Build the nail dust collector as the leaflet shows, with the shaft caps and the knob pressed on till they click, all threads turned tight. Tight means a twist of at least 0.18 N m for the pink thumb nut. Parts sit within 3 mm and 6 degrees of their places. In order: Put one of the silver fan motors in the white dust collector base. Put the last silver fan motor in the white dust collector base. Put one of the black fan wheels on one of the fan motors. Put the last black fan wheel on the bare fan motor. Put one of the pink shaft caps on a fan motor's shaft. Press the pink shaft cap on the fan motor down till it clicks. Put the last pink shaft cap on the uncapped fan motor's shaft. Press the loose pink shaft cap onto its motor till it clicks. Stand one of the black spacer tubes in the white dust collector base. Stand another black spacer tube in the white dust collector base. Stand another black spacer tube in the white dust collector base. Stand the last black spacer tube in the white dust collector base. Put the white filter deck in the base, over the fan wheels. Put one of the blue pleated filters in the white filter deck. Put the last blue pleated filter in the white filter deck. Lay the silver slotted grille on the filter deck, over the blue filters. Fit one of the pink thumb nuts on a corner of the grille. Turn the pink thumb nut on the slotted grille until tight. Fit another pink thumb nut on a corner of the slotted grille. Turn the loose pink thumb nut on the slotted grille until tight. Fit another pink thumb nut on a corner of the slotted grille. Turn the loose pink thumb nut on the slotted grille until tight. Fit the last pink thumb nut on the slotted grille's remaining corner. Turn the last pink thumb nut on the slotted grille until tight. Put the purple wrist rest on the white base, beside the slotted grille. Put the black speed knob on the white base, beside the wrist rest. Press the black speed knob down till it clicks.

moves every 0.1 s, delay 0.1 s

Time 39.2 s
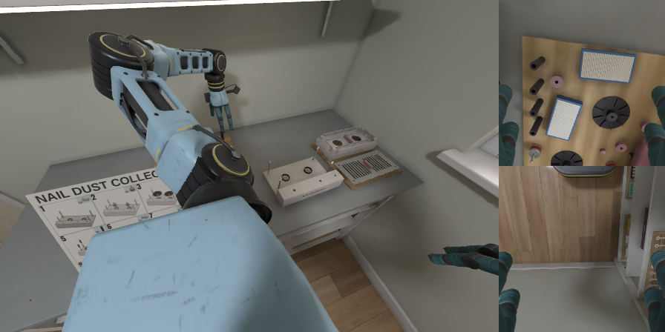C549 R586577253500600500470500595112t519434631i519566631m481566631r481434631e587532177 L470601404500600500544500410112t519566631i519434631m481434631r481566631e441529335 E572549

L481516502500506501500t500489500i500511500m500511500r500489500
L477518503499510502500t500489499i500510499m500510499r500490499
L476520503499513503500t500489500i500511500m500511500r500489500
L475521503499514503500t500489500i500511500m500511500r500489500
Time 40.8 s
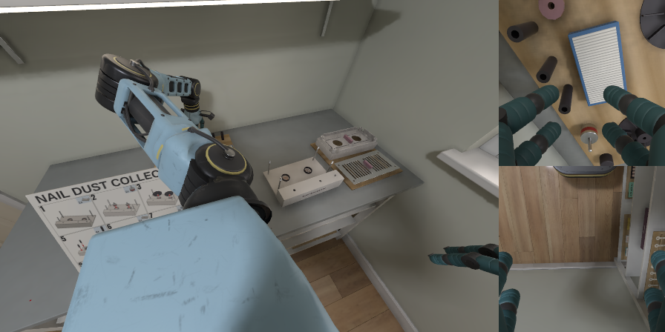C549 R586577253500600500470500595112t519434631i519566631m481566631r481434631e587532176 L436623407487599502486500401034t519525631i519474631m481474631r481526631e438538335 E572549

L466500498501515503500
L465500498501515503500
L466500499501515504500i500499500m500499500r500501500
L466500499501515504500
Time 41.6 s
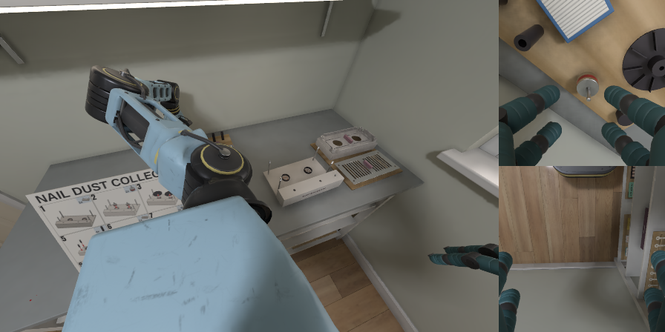C549 R586577253500600500470500595112t519434631i519566631m481566631r481434631e587532177 L413624407482598509453500412036t519526631i519474631m481474631r481526631e433542331 E572549

hold
L495502499
hold
hold
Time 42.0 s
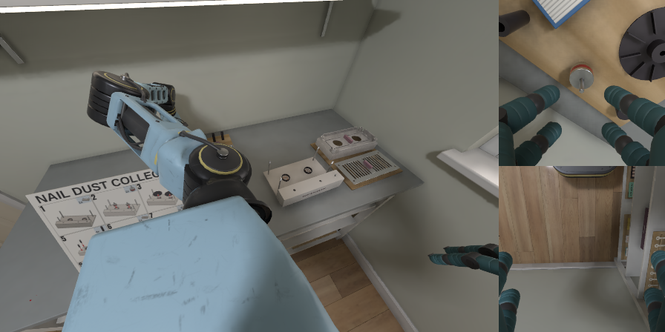C549 R586577253500600500470500595112t519434631i519566631m481566631r481434631e587532176 L411625407482598510452500413036t519526631i519474631m481474631r481526631e433543331 E572549

hold
hold
hold
L499498498
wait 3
L497507500
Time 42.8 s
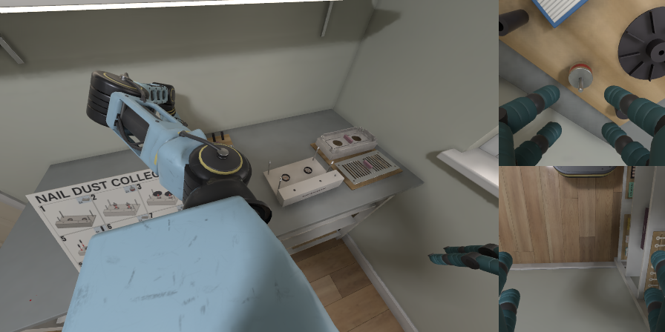C549 R586577253500600500470500595112t519434631i519566631m481566631r481434631e587532177 L411625407482598510452500413036t519526631i519474631m481474631r481526631e432543331 E572549

L494516502
L493523504
L493526504
L495524502501500500500
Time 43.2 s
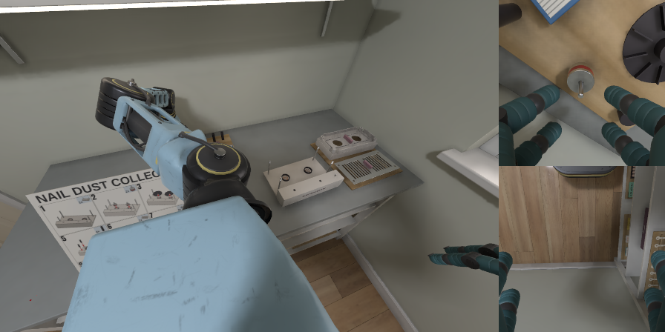C549 R586577253500600500470500595112t519434631i519566631m481566631r481434631e587532177 L409632408482598510452500413036t519526631i519474631m481474631r481526631e434548334 E572549

L497519500
L499511499
hold
hold
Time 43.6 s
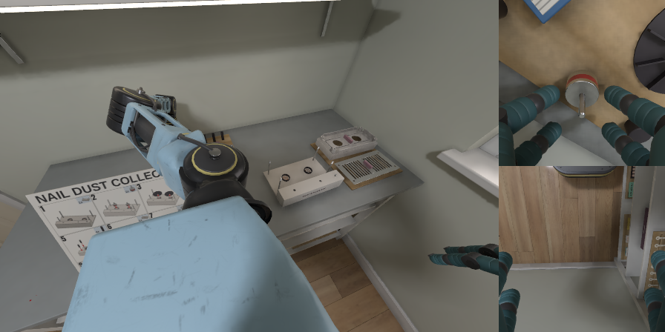C549 R586577253500600500470500595112t519434631i519566631m481566631r481434631e587532176 L408637408482598510452500412036t519526631i519474631m481474631r481526631e435551334 E572549

Lt500495500i500506500m500506500r500494500
Lt500499500i500502500m500502500r500498500
Lt500495499i500508498m500508498r500492498
Lt500496500i500505500m500505500r500495500
hold
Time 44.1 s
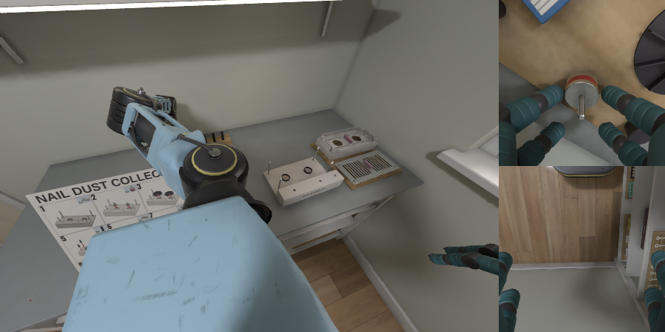C549 R586577253500600500470500595112t519434631i519566631m481566631r481434631e587532176 L408637409482598510452500412030t519524631i519477631m481477631r481523631e435552335 E572549

Lt500500501i500500501m500503501r500497501
Li500501500m500500501r500500501
Lt500496499i500508498m500506498r500494498
Lt500491497i500514495m500512495r500488495
Lt500489496i500516494m500514494r500486494
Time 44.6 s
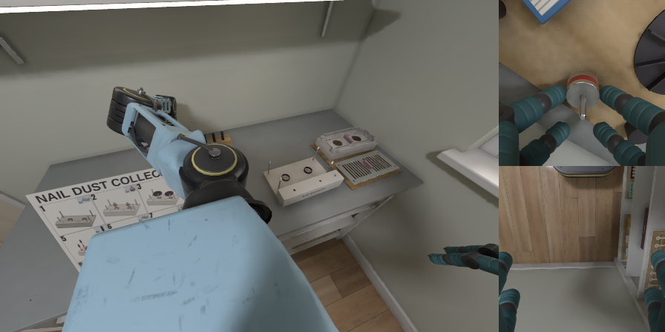C549 R586577253500600500470500595112t519434631i519566631m481566631r481434631e587532177 L408637409482598510452500412025t519522631i519480631m481482631r481518631e435552335 E572549

hold
Lt500489497i500516495m500507498r500493498
Li500516494
hold
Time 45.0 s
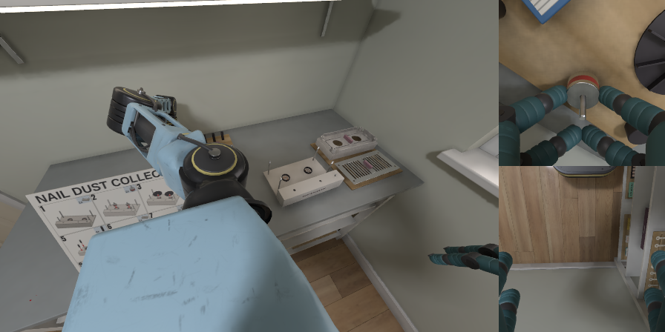C549 R586577253500600500470500595112t519434631i519566631m481566631r481434631e587532176 L408637408482598510452500412022t519520630i519481631m481493627r481507627e435552335 E572549

hold
hold
L500485499
L503472499
L513463501
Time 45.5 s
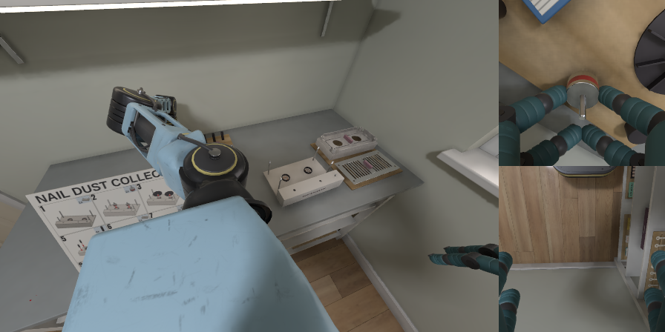C549 R586577253500600500470500595112t519434631i519566631m481566631r481434631e587532176 L408636408482598510452500412022t519520631i519481631m481494627r481506627e435551334 E572549

L527463503
L543468505
L555473506
L564479506
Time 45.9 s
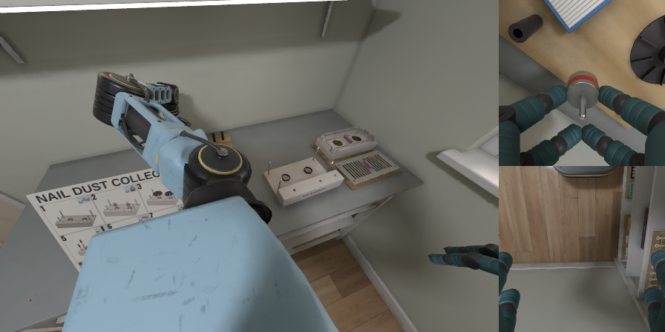C549 R586577253500600500470500595112t519434631i519566631m481566631r481434631e587532177 L415625410482598511452500412022t519520631i519481631m481494627r481506627e434543333 E572549

L567483504
L569486502
L570488501
L570490499
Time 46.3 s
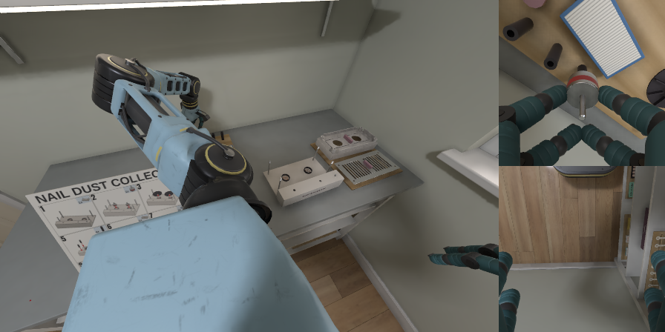C549 R586577253500600500470500595112t519434631i519566631m481566631r481434631e587532176 L436618411481598511452500412022t519520631i519481631m481494627r481506627e437536335 E572549

L569491497
L569492494
L569492492
L569493489
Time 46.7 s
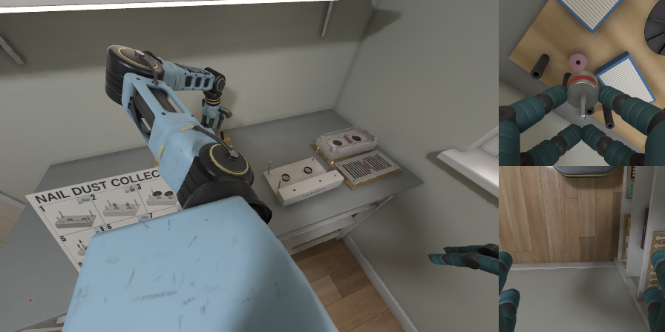C549 R586577253500600500470500595112t519434631i519566631m481566631r481434631e587532176 L460615411481598511452500412022t519520631i519481631m481494627r481506627e442535339 E572549

L568493486
L567493482
L566493479
L565494475
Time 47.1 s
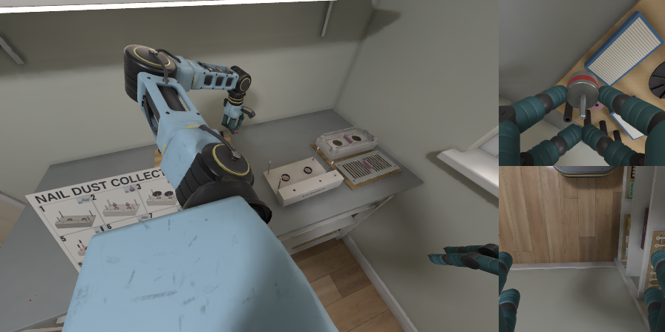C549 R586577253500600500470500595112t519434631i519566631m481566631r481434631e586532176 L482613407481598510452500412022t519520631i519481631m481494627r481506627e448536343 E572549

L563495471
L561495467
L558496462
L555498457500500499500
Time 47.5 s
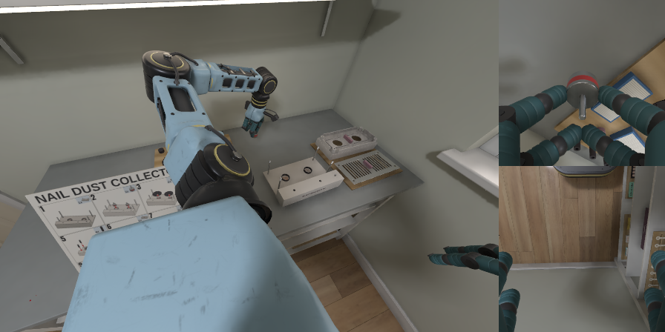C549 R586577253500600500470500595112t519434631i519566631m481566631r481434631e586532176 L506611397481598511452500412022t519520631i519481631m481494627r481506627e456540349 E572549

L551500453
L547503449
L542508445
L535516443
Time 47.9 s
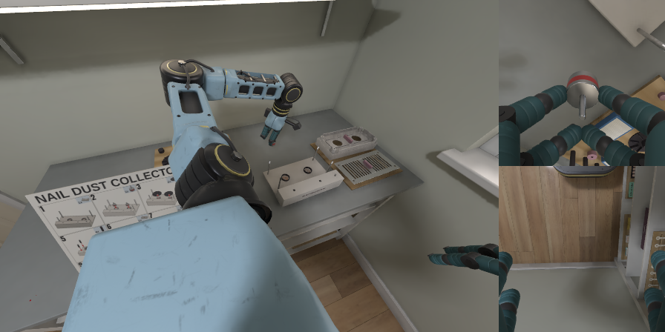C549 R586577253500600500470500595112t519434631i519566631m481566631r481434631e586532176 L521612384482598511452501412022t519520631i519481631m481494627r481506627e460544352 E572549

L529524444
L521534452
L514541462
L507540475
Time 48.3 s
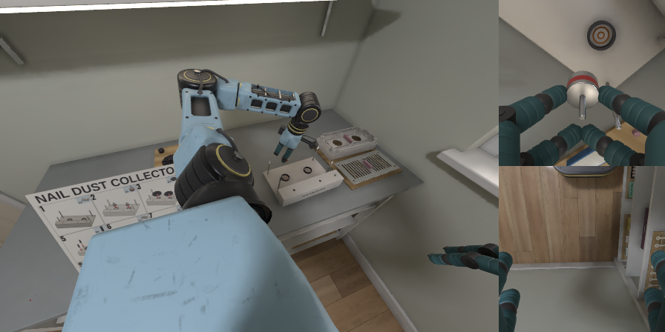C549 R586577253500600500470500595112t519434631i519566631m481566631r481434631e586532177 L532619366482598511452501412022t519520631i519481631m481494627r481506627e467550355 E572549

L502533486499501499500
L500520494
hold
L499502498500500499500
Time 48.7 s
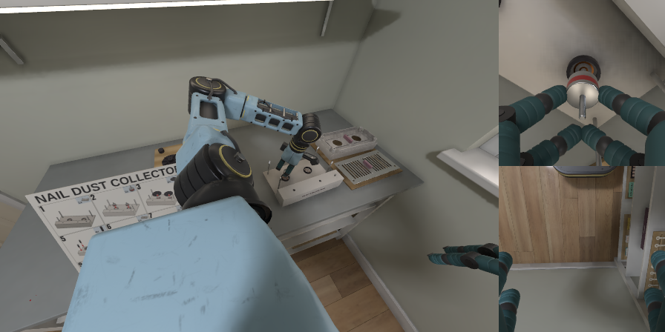C549 R586577253500600500470500595112t519434631i519566631m481566631r481434631e586532177 L534631360482598510451500413022t519520631i519481631m481494627r481506627e470554356 E572549

hold
hold
hold
L499502499
L499506499501500500500
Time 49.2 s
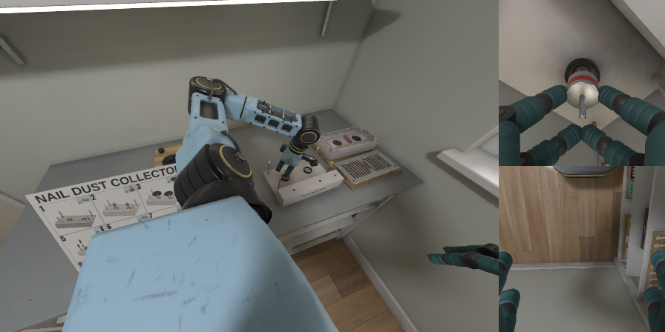C549 R586577253500600500470500595112t519434631i519566631m481566631r481434631e586532177 L534632360483598510451500413022t519520631i519481631m481494627r481506627e470554356 E572549

L499508499
L500509499
L500508499
L500508499
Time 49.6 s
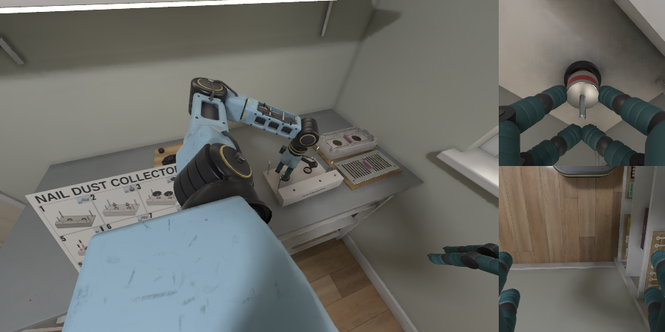C549 R586577253500600500470500595112t519434631i519566631m481566631r481434631e586532177 L534634360482598511451501413022t519520631i519481631m481494627r481506627e471555356 E572549

L499505499
hold
hold
hold
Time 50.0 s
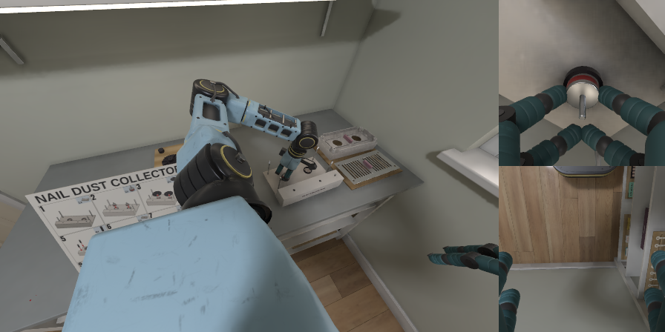C549 R586577253500600500470500595112t519434631i519566631m481566631r481434631e586532177 L534636360483598511451501413022t519520631i519481631m481494627r481506627e471556356 E572549

Lt500492498i500513496m500503499r500497499
Lt500497500i500504499m500501500r500499500
Lt500501500i500499500m500499500r500501500
Lt500503500i500497500m500497500r500503500
Lt500505500i500495500m500495500r500505500
Lt500506500i500494500m500487502r500513502
Lt500503500i500497500m500487503r500514503
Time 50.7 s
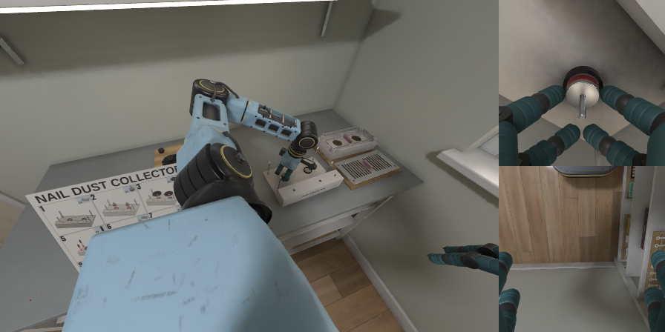C549 R586577253500600500470500595112t519434631i519566631m481566631r481434631e586532177 L534636360483598511451501413030t519524631i519477631m481490628r481510628e471556356 E572549

Lt500501500m500488503r500512503
L499497499t500499500m500492502r500508502
L499486499
L499473499t500499500
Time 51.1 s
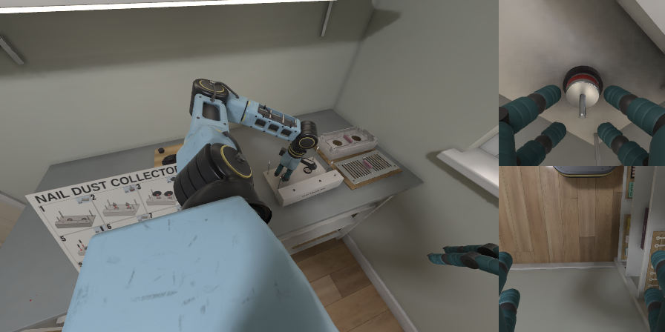C549 R586577253500600500470500595112t519434631i519566631m481566631r481434631e586532177 L534635360483598511451501413034t519525631i519475631m481477631r481523631e471555356 E572549

L496460499500497500500
L492453500500493500500
L480453502500489500500m500499500
L468457504500486500500e469473488
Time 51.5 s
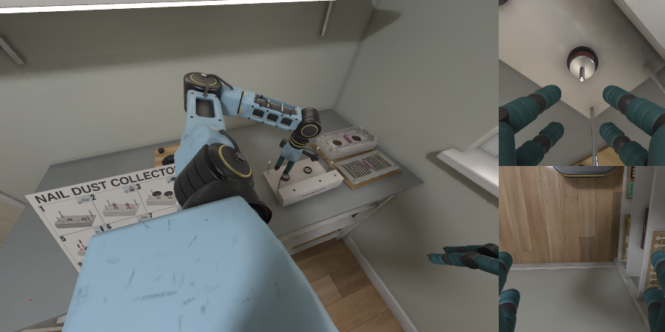C549 R586577253500600500470500595112t519434631i519566631m481566631r481434631e586532177 L531622361483598510457502410034t519525631i519475631m481476631r481524631e466549355 E572549

L455467509499484501500
L448479514499482501500
L445494522499482501500
L447506528499482500500
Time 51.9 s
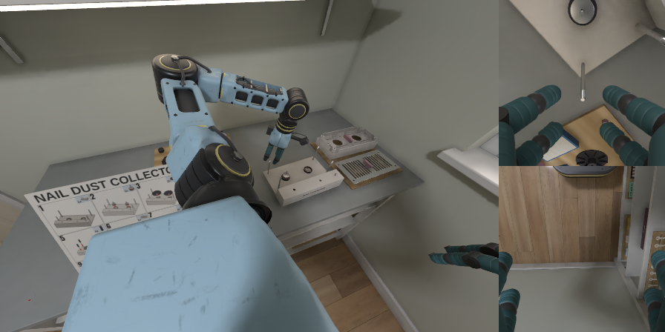C549 R586576253500600500470500595112t519434631i519566631m481566631r481434631e586532177 L518613364481598507472501404034t519525631i519475631m481475631r481524631e457541350 E572549

L450516532500482500500
L453522533500483501500
L460522528500487501500
L469518522501491500500
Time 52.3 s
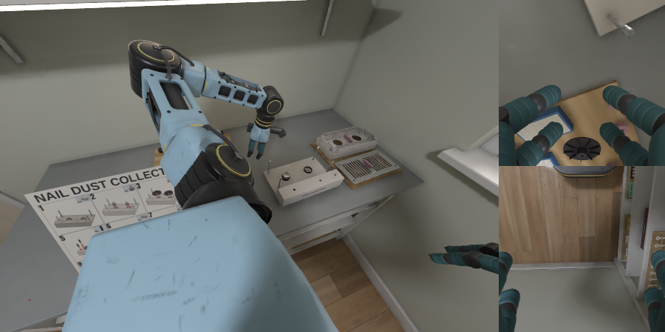C549 R586576253500600500470500595112t519434631i519566631m481566631r481434631e586532177 L501619376480598501493499400034t519525631i519475631m481475631r481524631e449534344 E572549

L481511513
L490505505501498500500
hold
hold
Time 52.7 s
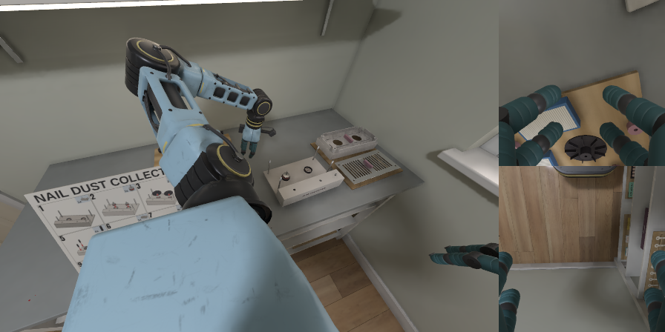C549 R586576253500600500470500595112t519434631i519566631m481566631r481434631e586532177 L496622379480598501497500400034t519525631i519475631m481475631r481524631e449533343 E572549

hold
B500499501
B497495510
B491486527
B486477544
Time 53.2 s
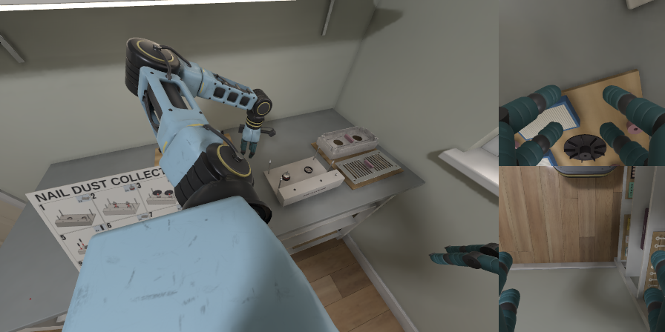C549 R586576252500600500470500595112t519434631i519566631m481566631r481434631e586532176 L496623379480598501497500400034t519525631i519475631m481475631r481524631e448533343 E572549

L497496496 B482470556
B481468561
B482469559
B485474549
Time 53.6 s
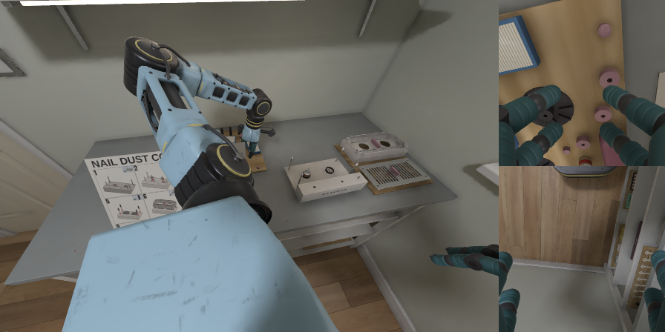C549 R586576252500600500470500595112t519434631i519566631m481566631r481434631e587532176 L496622379480598501497500400034t519525631i519475631m481475631r481524631e449533343 E572549

B489482534
B495492516
hold
hold
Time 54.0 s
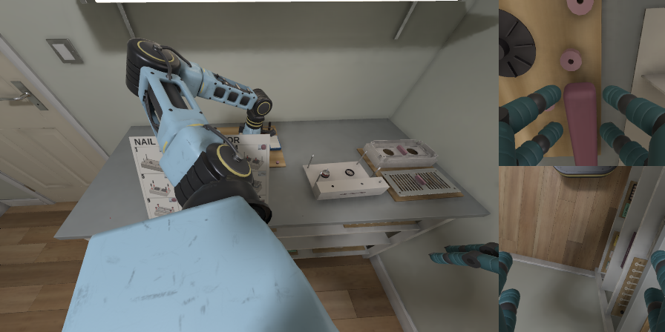C549 R586576253500600500470500595112t519434631i519566631m481566631r481434631e587532178 L496622380480598501497500400034t519525631i519475631m481475631r481524631e450533345 E572549

hold
hold
hold
L491495505500508500500t500501500i500499500m500499500r500502500
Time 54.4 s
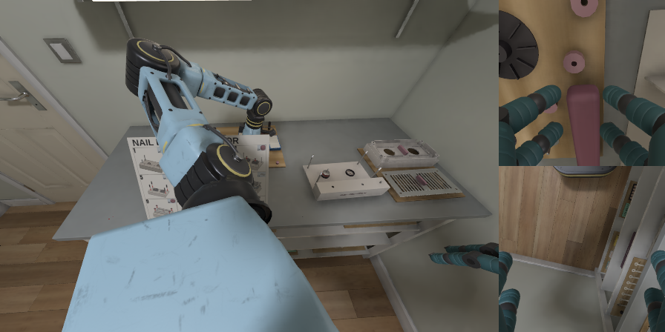C549 R586576253500600500470500595112t519434631i519566631m481566631r481434631e586532176 L496622379480598501497500400034t519525631i519475631m481475631r481524631e449533343 E572549

L482493513500517500500
L470490521500527500500
L461489525500534500500t500501500i500499500m500499500
L454490525501539500500
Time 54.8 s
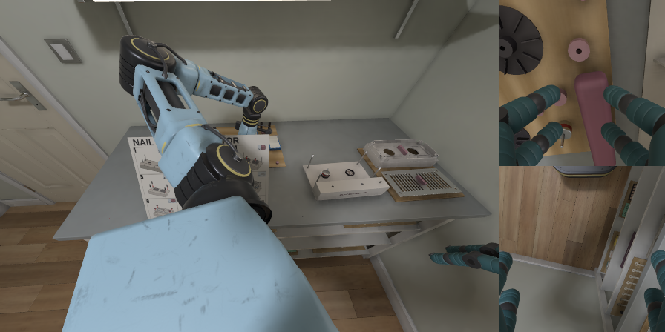C549 R586576253500600500470500595112t519434631i519566631m481566631r481434631e586532177 L491621383480598504482500402035t519526631i519474631m481474631r481526631e447531341 E572549

L450494524501540501500
L450501518501540501500
L452509512501538501500
L462514506500531501500
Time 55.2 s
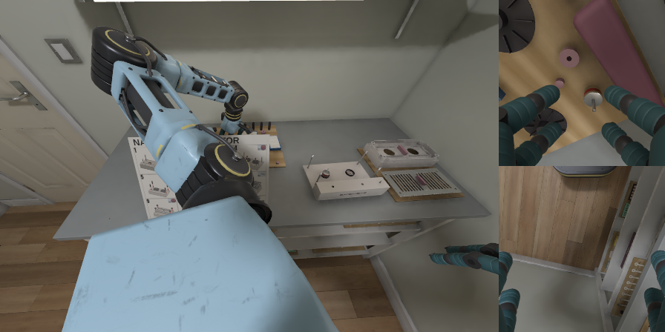C549 R586576253500600500470500595112t519434631i519566631m481566631r481434631e586532177 L477619392484598512441501419036t519526631i519474631m481474631r481526631e441528335 E572549

L474515502500524501500
L486511500
L494505499501507500500
hold
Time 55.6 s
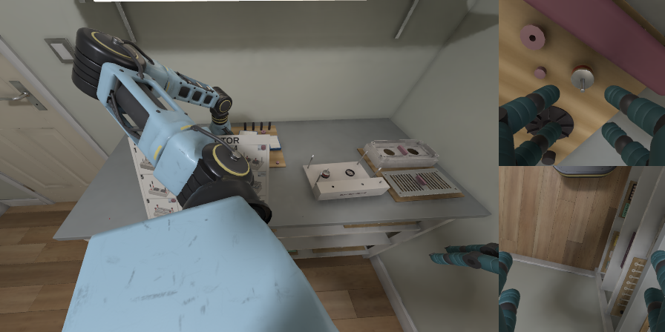C549 R586576253500600500470500595112t519434631i519566631m481566631r481434631e587532177 L467624394488598517420500440036t519526631i519474631m481474631r481526631e438528331 E572549

hold
L500499498500500500500
hold
L498504501
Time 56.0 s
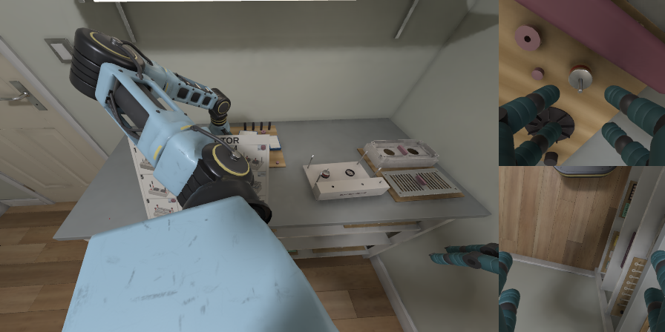C549 R586576253500600500470500595112t519434631i519566631m481566631r481434631e586532177 L466624393488598517418500442036t519526631i519474631m481474631r481526631e437528331 E572549

L496512505
L495520508
L494525508
L496526506
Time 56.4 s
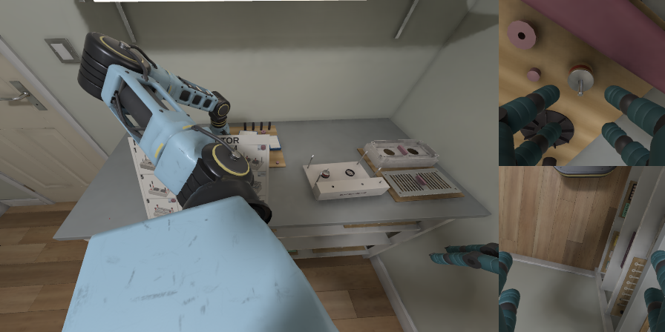C549 R586576253500600500470500595112t519434631i519566631m481566631r481434631e586532177 L465629395488598517418500442036t519526631i519474631m481474631r481526631e438529333 E572549

L497523503
L498516501
L499508499
Le499505501
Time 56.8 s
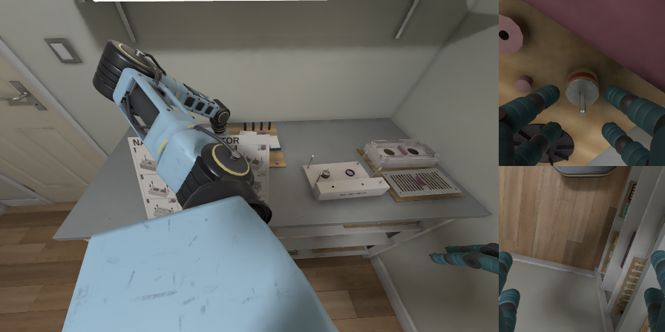C549 R586576253500600500470500595112t519434631i519566631m481566631r481434631e586532177 L464636397488598517418500442036t519526631i519474631m481474631r481526631e440533336 E572549

hold
Lt500490500i500505500m500510500r500490500
hold
Lt500495500i500505500m500505500r500495500
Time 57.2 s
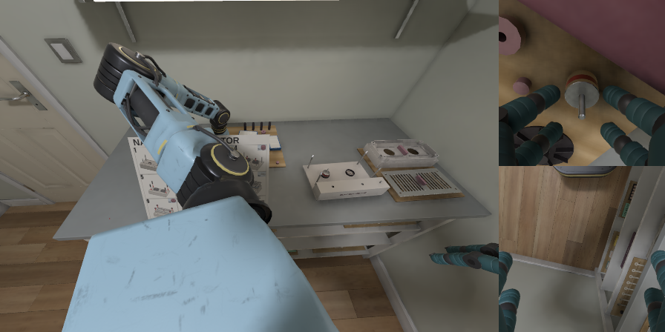C549 R586576253500600500470500595112t519434631i519566631m481566631r481434631e586532177 L464636397488598517418500442027t519520631i519477631m481479631r481521631e440534336 E572549

Lt500496500i500505500m500504500r500496500
Lt500497499i500505499m500503499r500497499
Lt500492498i500511497m500510497r500490497
Lt500489495i500516494m500515494r500485494
Li500517494
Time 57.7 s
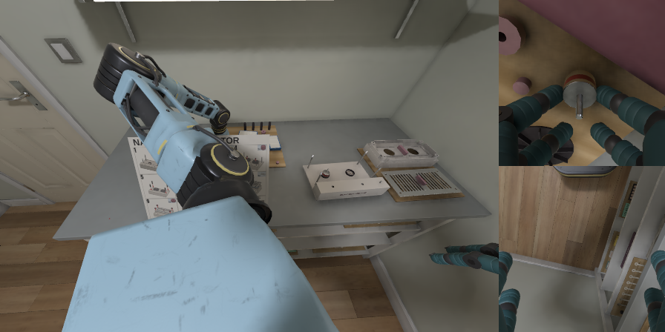C549 R586576253500600500470500595112t519434631i519566631m481566631r481434631e586532177 L464636397488598517418500442023t519518631i519478631m481486630r481514630e440534336 E572549

Lt500488496i500518494m500510496r500490496
hold
hold
L500488499
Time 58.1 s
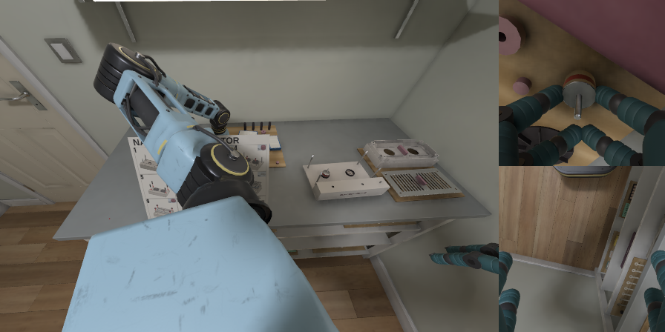C549 R586576253500600500470500595112t519434631i519566631m481566631r481434631e586532177 L464636397488598517418500442022t519517631i519479631m481494627r481506627e440534336 E572549

L501478499t500490497i500517495m500503499r500497499
L506471499t500491497i500515495m500502499r500498499
L513472499t500492497i500514495m500501500r500499500
L524479500t500492498i500513496m500500501r500500501
